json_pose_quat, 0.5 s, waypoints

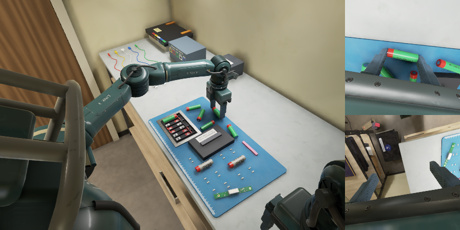R 362 -205 239, 0 0 -100, 0 100 0, 110. L 621 312 31, 0 -1 -100, -12 -99 1, 64. Base. Camera 190 -206 634, 29 68 -68, 87 -48 -10
{"right": {"position": [0.362, -0.205, 0.239], "rotation": [0.000, 0.000, 1.000, 0.000], "gripper": 0.110}, "left": {"position": [0.621, 0.312, 0.031], "rotation": [0.005, 0.998, -0.058, -0.001], "gripper": 0.064}, "base": [0.000, 0.000, 0.000]}

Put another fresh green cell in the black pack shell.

{"left": {"position": [0.617, 0.314, 0.074], "rotation": [0.005, 0.997, -0.075, 0.004], "gripper": 0.054}}
